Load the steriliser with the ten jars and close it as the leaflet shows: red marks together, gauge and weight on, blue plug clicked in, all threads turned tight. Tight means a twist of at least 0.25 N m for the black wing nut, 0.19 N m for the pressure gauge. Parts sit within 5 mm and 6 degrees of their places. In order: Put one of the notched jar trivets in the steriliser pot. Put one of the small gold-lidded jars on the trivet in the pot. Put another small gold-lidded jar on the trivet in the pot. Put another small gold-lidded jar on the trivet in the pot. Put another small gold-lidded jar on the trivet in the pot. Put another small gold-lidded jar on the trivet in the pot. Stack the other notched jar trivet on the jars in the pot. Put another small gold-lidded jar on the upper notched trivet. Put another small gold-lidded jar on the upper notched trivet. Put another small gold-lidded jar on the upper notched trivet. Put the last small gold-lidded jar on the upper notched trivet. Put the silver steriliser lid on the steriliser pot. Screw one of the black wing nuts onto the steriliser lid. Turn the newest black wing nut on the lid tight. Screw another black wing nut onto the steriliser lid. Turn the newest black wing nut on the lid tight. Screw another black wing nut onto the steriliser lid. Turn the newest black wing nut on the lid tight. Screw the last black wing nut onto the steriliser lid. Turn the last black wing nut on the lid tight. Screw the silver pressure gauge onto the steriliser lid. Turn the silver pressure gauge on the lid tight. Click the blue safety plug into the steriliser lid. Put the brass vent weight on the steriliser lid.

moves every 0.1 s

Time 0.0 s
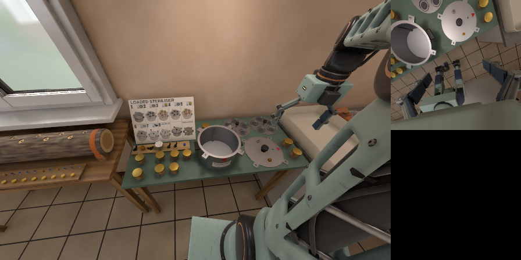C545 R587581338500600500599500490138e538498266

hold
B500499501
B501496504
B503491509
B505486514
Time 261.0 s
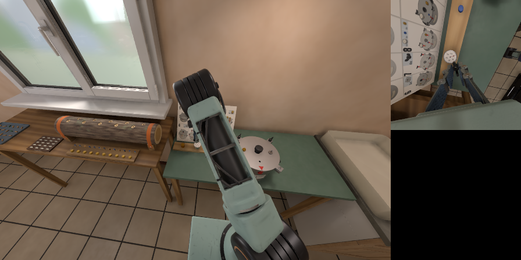C545 R499658389500600500544500410017e496536319

R544483478499467500500
R545487478499467500500
R546489478500466499500
R547488477500465499500
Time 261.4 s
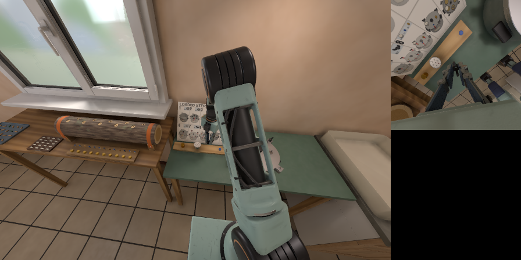C545 R519652379500600501583500444017e510524314

R547488477499465500500
R546488478499466500500e530484488
R546488478499466500500
R545488478500466499500
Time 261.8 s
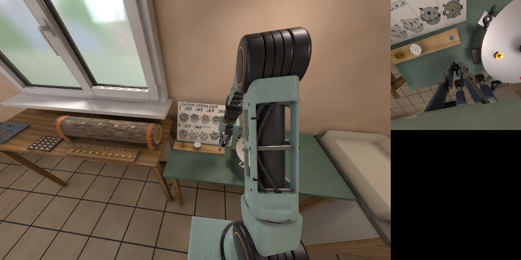C545 R540646369500600500600500493017e525516308

R546488478500466499500
R545489478499466500500
R546489477499466500500
R547488477500465500500
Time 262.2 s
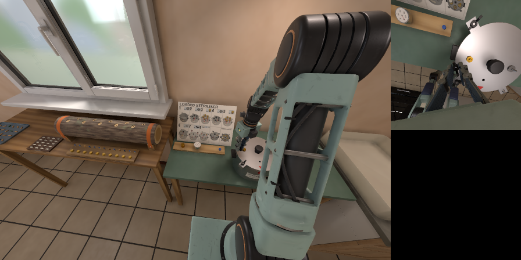C545 R560641359499600500590501543017e538510301

R546487477500465500500
R545488478500466499500
R546488478500466499500
R546489478500466500500
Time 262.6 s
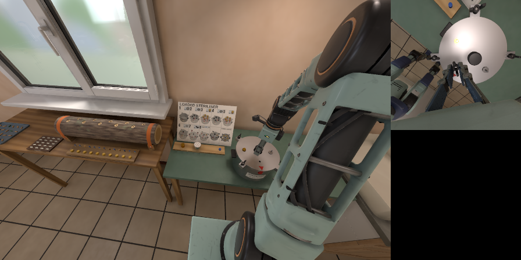C545 R580636349499600500557500582017e549507292

R546488478500466500500
R546489477500466499500
R546495478500466499500
R544505479500467500500
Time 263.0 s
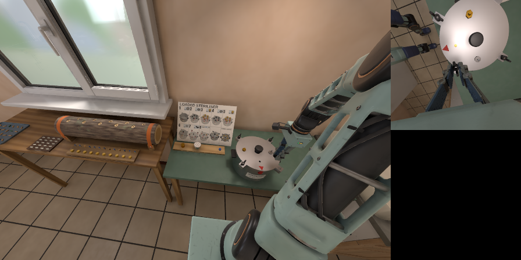C545 R600633339499600500508500600017e558507286

R534521484500475500500
R521532490500484499500
R509529496500492499500
R502520499
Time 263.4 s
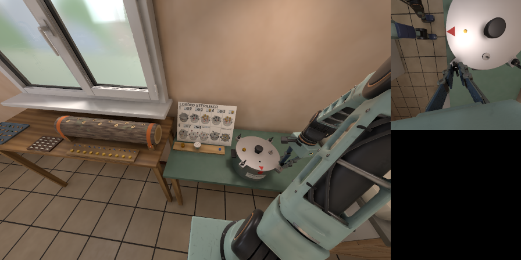C545 R608644335499600499487500599017e568512288

R500509499
hold
R499500500
hold
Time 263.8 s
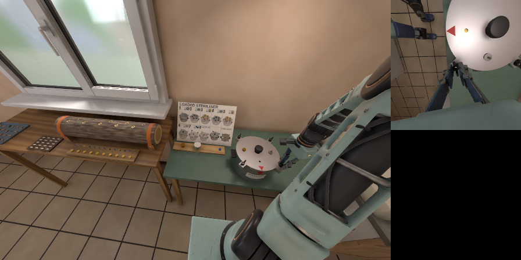C545 R608646335499600500488500599017e569513289

hold
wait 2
R500504500
R501507500
R501508500
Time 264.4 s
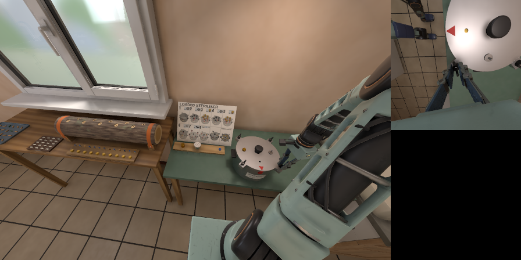C545 R608647335499600500488500599017e569513290

R500506500
R500503500
hold
hold
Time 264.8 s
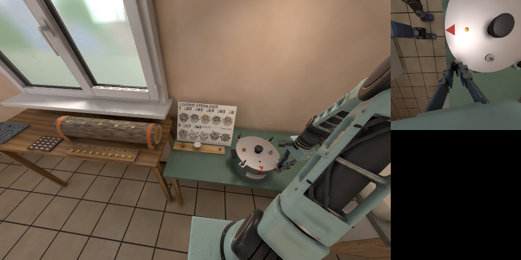C545 R608649335499600500488500599017e570514291

R500502500
R500503500500504500500
R500502500500524500500
R500502500500547500500e487500513
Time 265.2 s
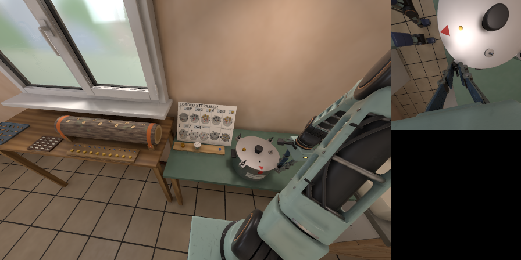C545 R608649336499600500513500599017e569514292

R500502500500557500500
R499502500500559500500
R499501500500560500500
R499501501500560500500
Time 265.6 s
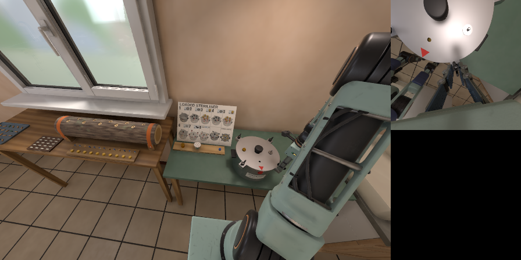C545 R608650335500600500585500552017e563514297

R500501501500559500500
R500501501500559500500
R500501501500560500500
R500501501500559500500e483506516
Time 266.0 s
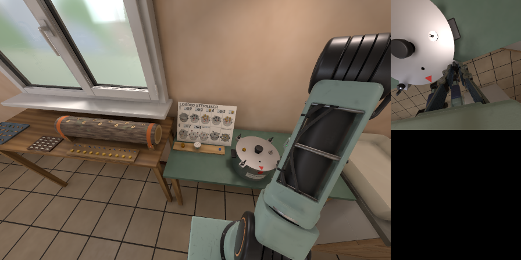C545 R608649336501600500594500466017e557516303

R499501501500558500500
R499501501500559500500
R500501500500559501500
R500501500500560501500
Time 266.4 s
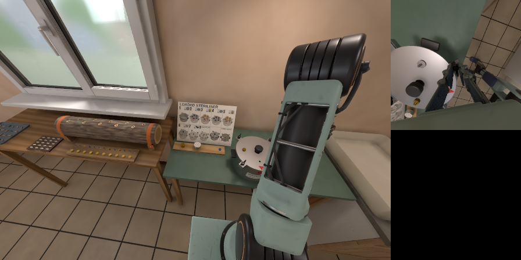C545 R608649335500600500533500405017e550518309

R499501500500559500500
R499501500500559500500e482512518
R499501500500559500500
R499501500500559500500
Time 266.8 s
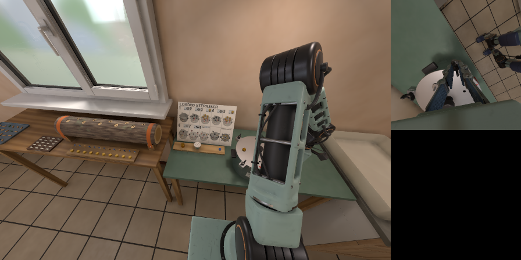C545 R608649336500600500446500416017e543523316

R499501500500559500500
R499501500500559500500
R499501500500559500500e485518517
R499501500499559500500
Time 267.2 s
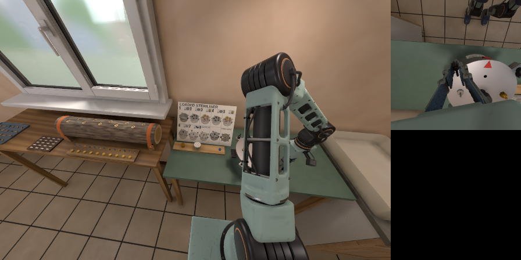C545 R608649336500600500401500490017e537530323

R499501500499558500500
R499501500500558500500
R499501500500559500500
R499501500500555501500e490519512
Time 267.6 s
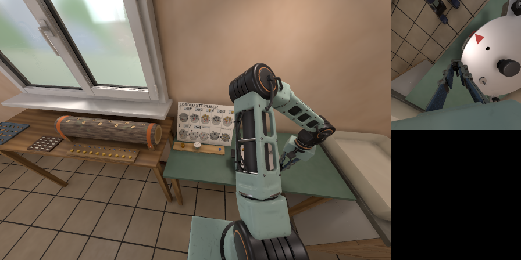C545 R608649336500600500429500570017e532537328

R499501500500534501500
hold
hold
R499501500500500500500
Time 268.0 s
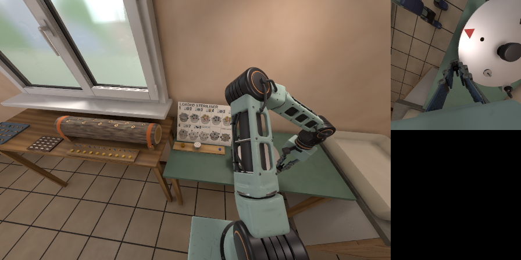C545 R608649336500600500444500583017e530540331

hold
R499501500500500501533
hold
hold
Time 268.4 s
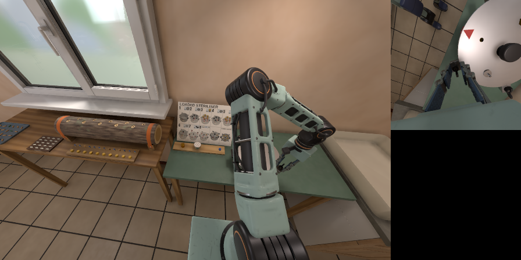C545 R608650336499600500445499583033e530540330

hold
hold
hold
R500499500500496500500
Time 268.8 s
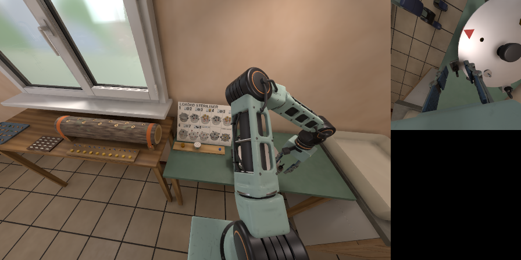C545 R608649336499600500444499583050e530540330

R500499500500476499500
R500499500500455499500
R500498500500445500500
R501498500500444500500e511484489
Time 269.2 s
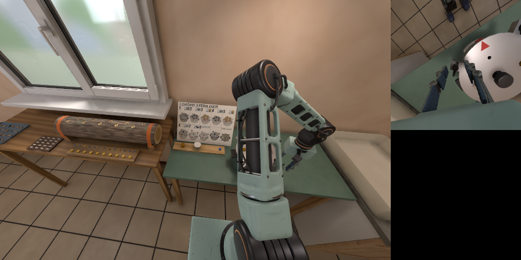C545 R608649336500600500405500530050e533535327

R501498500501444500500
R500499500501444500500
R500498500500444500500
R500498500500444500500
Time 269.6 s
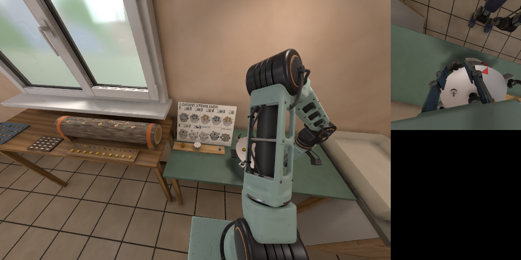C545 R608648336500600500415500447050e538528321

R500499501500444500500e512487486
R500500500500444500500
R500500500500444500500
R501500499501444500500
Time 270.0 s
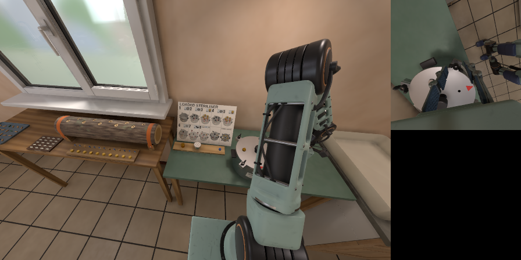C545 R608648336500600499484499401050e545522314

R500500500501444500500e513491487
R500499500500444500500
R500499500500444500500
R500500500500444500500
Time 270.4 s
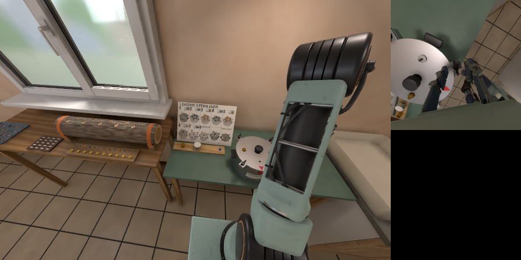C545 R608648336500600500564500423050e551518308

R500500500500445500500
R500500500500444500500
R501500500500444500500
R500500500500444500500
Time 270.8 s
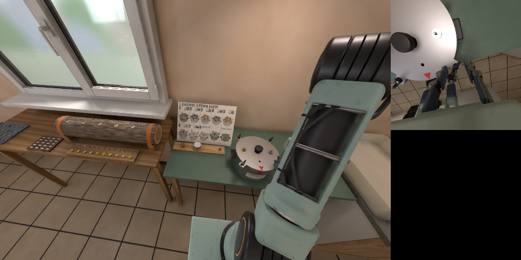C545 R608649336500600499600500498050e557515302

R500500500500444500500
R500500500500448500500e510497490
R500500500500468500500
R499500500500488500486
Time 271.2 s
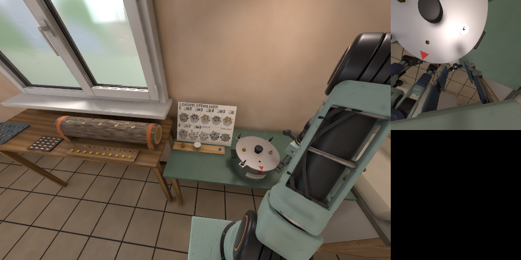C545 R608649336500600499583500556050e561514298

hold
R500500500
hold
hold
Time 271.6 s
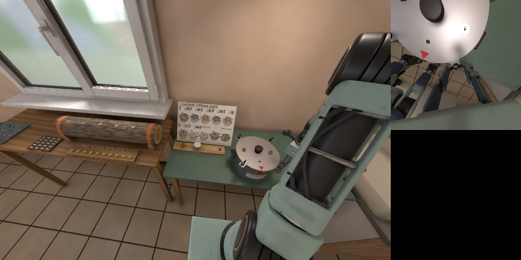C545 R608649335500600499583500556040e562514298

R500500500500501500493
R500500500500504500504
R500500500500524500500
R500500500500545500500
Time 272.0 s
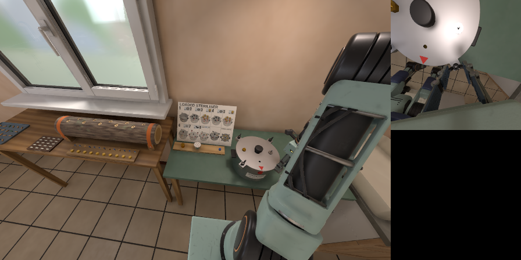C545 R608649335500600499594500533040e560514299

R500500500500554500500
R500500500500556500500
R500500500500557500500e485505515
R500500500500556500500
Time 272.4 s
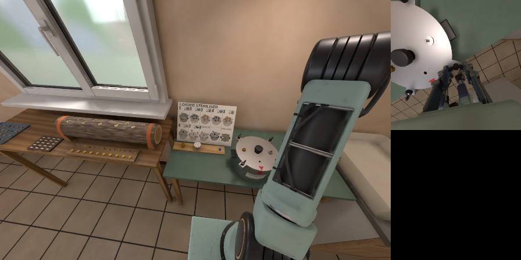C545 R608649335500600499587500451040e555516304

R500500500500556500500
R500500500500556500500
R500500500500556500500
R500500500500555500500
